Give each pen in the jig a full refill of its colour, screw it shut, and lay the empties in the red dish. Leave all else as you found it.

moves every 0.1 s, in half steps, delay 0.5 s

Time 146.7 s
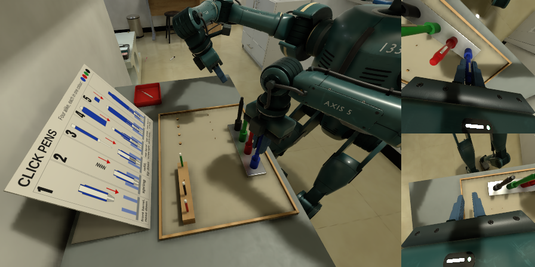C546 R520582398552585514526500403020e520544459 L539602332500600500547500412013e595549282

L502502500500610500500
L502502500500610500500
L500502498498608500500e500500500
L500502500498608500500
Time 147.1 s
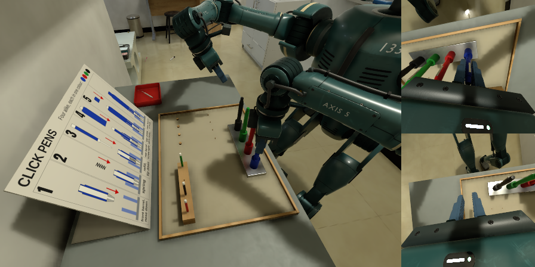C546 R520582398551585514526500403020e520543459 L539602332500600500467500406013e595550282

L500502498500610500500
L500502498500610500500
L500502498498608500500e500500500
L500502500498610500500
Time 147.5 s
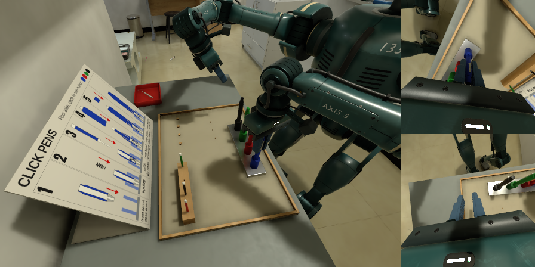C546 R520582398552585514526500403020e520543459 L539602332500600501408501460013e595553282

L500502500500608500500
L500502498500610500500
L500502498500610500500e500500500
L500502500500608500500
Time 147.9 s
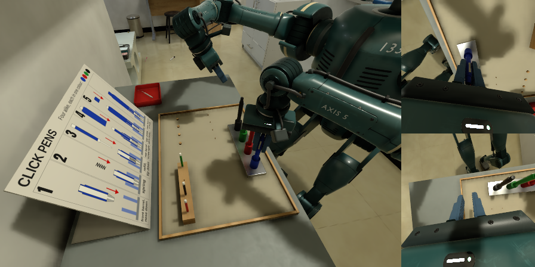C546 R520582398551585514526500403020e520543459 L539602332500600501408500540013e595554281

L500502500500608500500
L500502500500602500500
L500502500500562500500
L500502500500522500500
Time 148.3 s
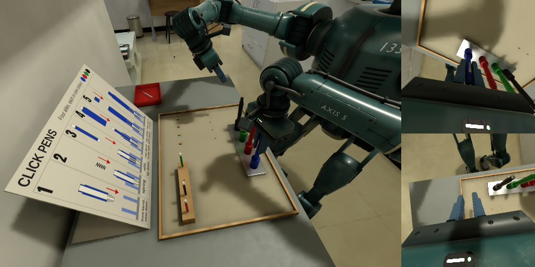C546 R520582398552585514526500403020e520543459 L539602332501600501478500597013e594554282

hold
hold
L500500500500454500515e500494500
L500500500500406500511
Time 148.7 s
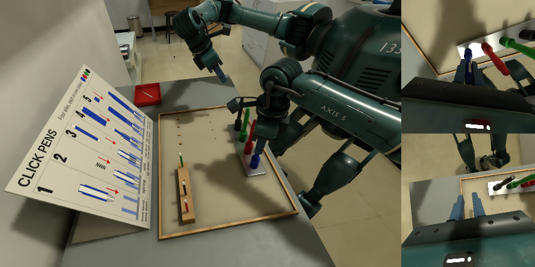C546 R520582398552585514526500403020e520543459 L539602332501600500550499586013e594555282

L500502500500390500500
L500502500500388500500e500496500
L500498500500388500500
L500498500500390500500
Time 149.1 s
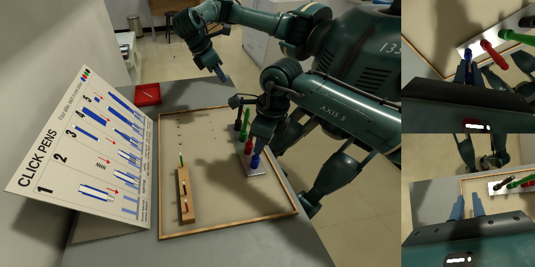C546 R520582398551585514526500403020e520543459 L539602332501600500554499584013e594555282

L500500500500390500500e502490500
L500500500500390500500
L500498500500390500500
L500498500500390500500
